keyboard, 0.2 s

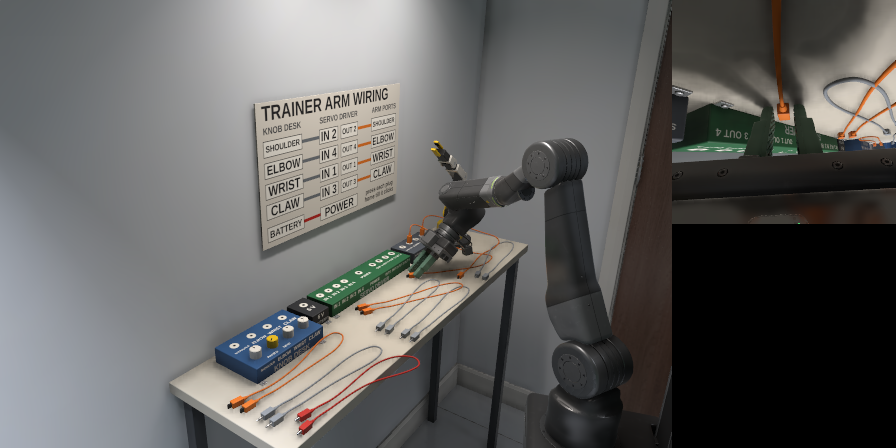R 218 627 1346, -66 71 -26, 36 0 -93, 19. Base. Camera 1463, 0 34 94, 100 1 0

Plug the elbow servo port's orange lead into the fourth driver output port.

> x19
